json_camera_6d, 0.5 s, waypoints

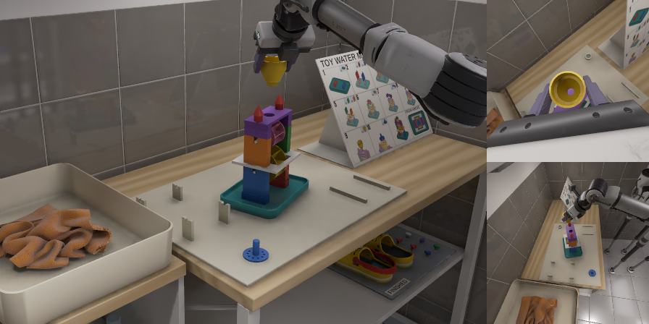R 62 -207 1236, -20 45 87, 96 -8 27, 57. Base. Camera 590, 2 -92 -38
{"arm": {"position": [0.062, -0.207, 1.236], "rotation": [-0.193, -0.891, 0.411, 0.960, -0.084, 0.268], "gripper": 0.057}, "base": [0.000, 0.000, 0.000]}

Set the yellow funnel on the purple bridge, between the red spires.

{"arm": {"position": [0.057, -0.183, 1.219], "rotation": [-0.155, -0.890, 0.429, 0.973, -0.062, 0.223], "gripper": 0.051}, "base": [0.000, 0.000, 0.000]}
